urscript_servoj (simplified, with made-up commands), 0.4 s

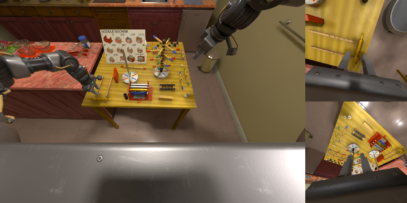R joints 118 39 -105 111 -68 5 118, 568 -222 431, 35 18 -92, -70 71 -12, 26. L joints 87 47 -115 84 -57 -3 -144, 561 411 139, 11 -1 -99, -99 2 -11, 36. Torso joints 931. Base. Head 0 60. Camera 117 0 750, 50 0 -87, 0 -100 0
right: servoj([2.0659, 0.6848, -1.8347, 1.9348, -1.1922, 0.0942, 2.0533])
right: rq_move(195)
left: servoj([1.5186, 0.8157, -2.0070, 1.4609, -1.0030, -0.0455, -2.5108])
left: rq_move(171)
set_torso([0.931])
set_base([0.000, 0.000, 0.0000])
set_head([-0.0008, 1.0485])

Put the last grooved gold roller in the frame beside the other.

right: servoj([2.0653, 0.6861, -1.8351, 1.9355, -1.1917, 0.0937, 2.0526])
left: servoj([1.4552, 0.7597, -2.0498, 1.2340, -1.0063, 0.0970, -2.6441])
set_base([0.000, 0.000, 0.0002])
set_head([0.0007, 1.0480])
